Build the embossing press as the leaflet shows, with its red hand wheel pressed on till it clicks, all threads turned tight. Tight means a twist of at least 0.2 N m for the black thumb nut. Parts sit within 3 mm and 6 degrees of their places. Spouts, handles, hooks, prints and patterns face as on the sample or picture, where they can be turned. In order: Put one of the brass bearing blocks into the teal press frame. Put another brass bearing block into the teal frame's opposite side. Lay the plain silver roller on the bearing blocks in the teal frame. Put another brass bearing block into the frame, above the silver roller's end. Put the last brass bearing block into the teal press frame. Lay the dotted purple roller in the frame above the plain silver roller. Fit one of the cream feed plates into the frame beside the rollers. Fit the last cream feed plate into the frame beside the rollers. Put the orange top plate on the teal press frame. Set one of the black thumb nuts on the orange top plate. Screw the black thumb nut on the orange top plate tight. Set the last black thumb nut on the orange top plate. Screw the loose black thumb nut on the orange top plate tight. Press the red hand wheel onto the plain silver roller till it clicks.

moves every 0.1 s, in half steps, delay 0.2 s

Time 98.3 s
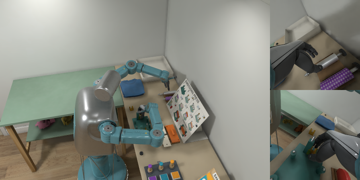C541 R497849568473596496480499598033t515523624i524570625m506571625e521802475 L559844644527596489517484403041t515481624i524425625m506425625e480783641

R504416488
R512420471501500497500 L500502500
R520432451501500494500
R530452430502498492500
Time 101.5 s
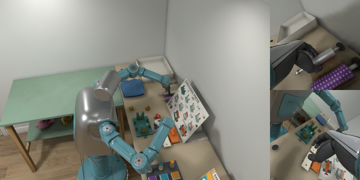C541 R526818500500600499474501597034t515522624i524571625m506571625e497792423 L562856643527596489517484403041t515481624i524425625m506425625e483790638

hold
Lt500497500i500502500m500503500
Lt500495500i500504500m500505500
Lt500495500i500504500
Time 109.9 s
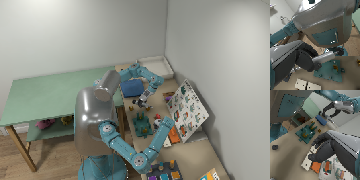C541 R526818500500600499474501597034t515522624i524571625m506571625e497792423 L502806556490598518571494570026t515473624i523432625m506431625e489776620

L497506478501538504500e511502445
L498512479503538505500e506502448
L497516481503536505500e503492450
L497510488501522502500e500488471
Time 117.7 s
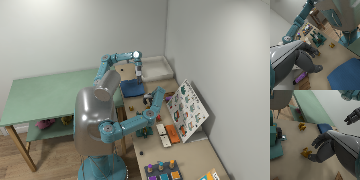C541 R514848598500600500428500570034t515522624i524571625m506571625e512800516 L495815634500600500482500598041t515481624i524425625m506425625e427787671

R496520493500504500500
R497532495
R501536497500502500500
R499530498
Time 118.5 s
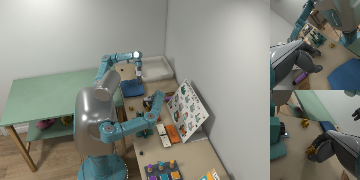C541 R513856596500600500430500571034t515522624i524571625m506571625e512805514 L495815634500600500482500598041t515481624i524425625m506425625e427787671

hold
hold
Rt500504500i500496500m500495500
hold
Rt500504500i500495500m500495500
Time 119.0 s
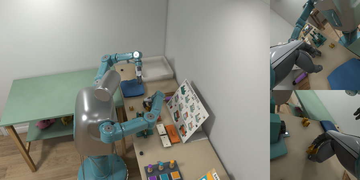C541 R513857596500600500430500571033t515522624i524570625m506571625e512806514 L495815634500600500482500598041t515481624i524425625m506425625e428787671

Rt500504500i500495500m500495500
Ri500495500m500495500
Rt500503500i500495500m500495500
Rt500503500i500495500m500499500
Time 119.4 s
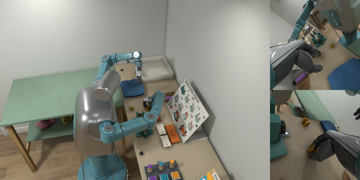C541 R513857596500600500430500571022t515528624i524564625m506564625e512806514 L495815634500600500482500598041t515481624i524425625m506425625e428787671

Rt500499500i500497500m500501500
Rt500504499i499499499m500498499
Rt501507498i499498499m500496498
Rt501505499i499500499m500497499
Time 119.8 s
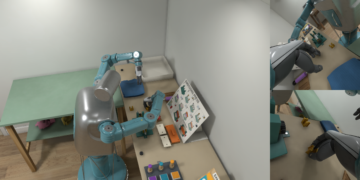C541 R513857596500600500430500571019t515527624i524561626m506563626e512806514 L495815634500600500482500598041t515481624i524425625m506425625e428787671

Ri500499499
Rt500504499i500498499
hold
hold
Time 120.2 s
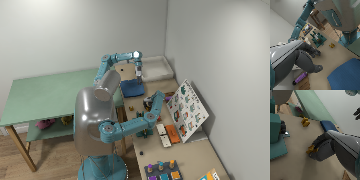C541 R513857596500600500430500571018t515529624i524562625m507562625e512806514 L495815634500600500482500598041t515481624i524425625m506425625e428787671

R500488500
R499476498500502500500
R492458488500506500500e515468476
R486442476499514498500
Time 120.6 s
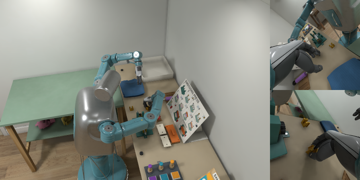C541 R513856596500600500430500571018t515529624i524561625m507562625e512805514 L495815634500600500482500598041t515481624i524425625m506425625e428787671

R479432461499524498500t500505499m500497499
R470432448500532500500t500506499m500496499
R466432441501534502500t500507499i499497500
R465430439501534502500
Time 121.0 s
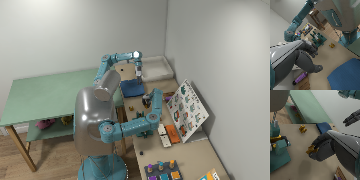C541 R510844590501600500440501580018t515529624i524561625m507562625e517797505 L495815634500600500482500598041t515481624i524425625m506425625e427786671

R463432441500534500500m499496498e504430423
R464434442500534500500t500508498i500496499m499495498e496426428
R466444446498532501500e491436439
R472460454498528501500e489450447
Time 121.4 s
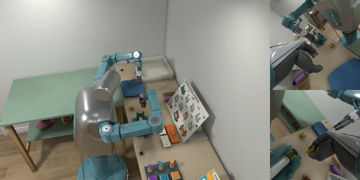C541 R502829578502600500462500593017t515530624i524561625m506561625e520785487 L495815634500600500482500598041t515481624i524425625m506425625e427786671

R480492466499520503500
R487522477499514503500
R494540487 L500500500
R498540497500502500500
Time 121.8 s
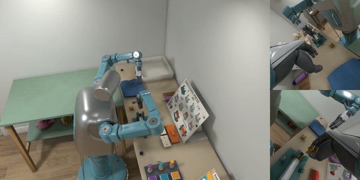C541 R497824569501600500480500598016t515530624i524561625m506561625e519774476 L494815634500600500482500598041t515481624i524425625m506425625e427786671

R500530500
R498518501
R500510500
R500506500
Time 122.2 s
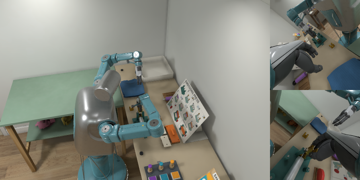C541 R497831568501600500482500598016t515530624i524561625m506561625e519777474 L494815634500600500482500598041t515481624i524425625m506425625e427786671

hold
hold
R500500500
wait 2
R501506502499502503500
R501512502498502508500
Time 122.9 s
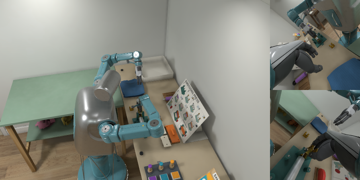C541 R496832568501600500482500598016t515530624i524561625m506561625e520778475 L494815634500600500482500598041t515481624i524425625m506425625e427786671

R503518501
R502522499
R500530500e502510503
R500532500e502508503
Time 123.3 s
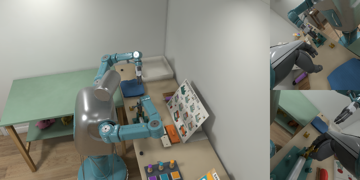C541 R497835568497600499483500598016t515530624i524561625m506561625e520780475 L495815634500600500482500598041t515481624i524425625m506425625e427786671

R500526500
R499518498
R499512498
R500508500
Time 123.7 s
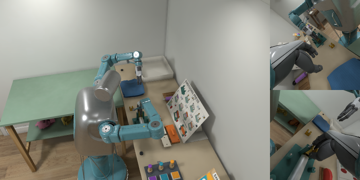C541 R497840568497600499483500598016t515530624i524561625m506561625e521783475 L494815634500600500482500598041t515481624i524425625m506425625e428787671

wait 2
Rt501507498i499496499
Rt501504499i499500499m500499499
Rt500498500i500506500m500505500
Rt500494500i500510500m500509500
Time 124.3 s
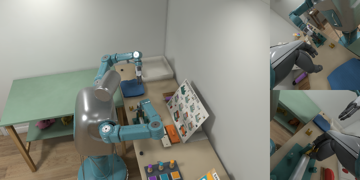C541 R497843568497600499483500598016t515530624i524560625m506561625e521784475 L494815634500600500482500598041t515481624i524425625m506425625e428787671

Rt500493500i500509500m500509500
Ri500505500
hold
hold
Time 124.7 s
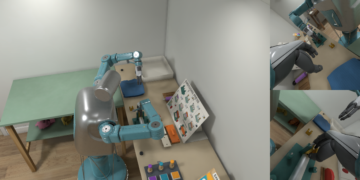C541 R497843568497600499483500598029t515525624i524569625m506569625e521784475 L494815634500600500482500598041t515481624i524425625m506425625e428787671

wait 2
R500498500
R500488500
R500474500
R498452504
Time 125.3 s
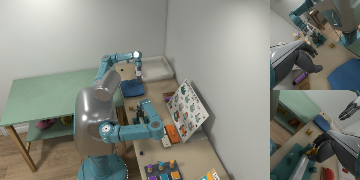C541 R497842568497600499483500598034t515523624i524571625m506571625e521784475 L494815634500600500482500598041t515481624i524425625m506425625e428787671

R494436509
R483440528500498500500e492460527
R472458552501496497500e492466556
R459486573501494497500e490480583
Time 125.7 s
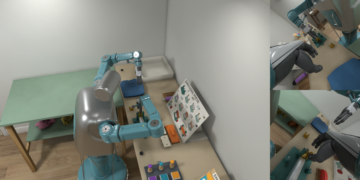C541 R496832569497600499483500598034t515523624i524571625m506571625e520779476 L494815634500600500482500598041t515481624i524425625m506425625e428787671

R453510584501492497500
R450522588502492499500
R451528585502494499500
R460546567502496499500e486542577
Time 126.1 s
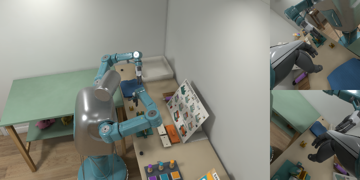C541 R488829583499600499478501598034t515523624i524571625m506571625e518775491 L494815634500600500482500598041t515481624i524425625m506425625e427787671

R475562545501496497500e495566551
R488562522502498499500e502572525
R497552507e504564507
R500536500e503548501
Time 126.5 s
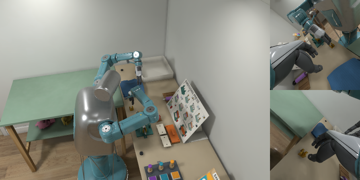C541 R480840598500600499474501597034t515523624i524571625m506571625e515783508 L494815634500600500482500598041t515481624i524425625m506425625e427787671

R499524498e502534499
R500512500
R500506500
hold
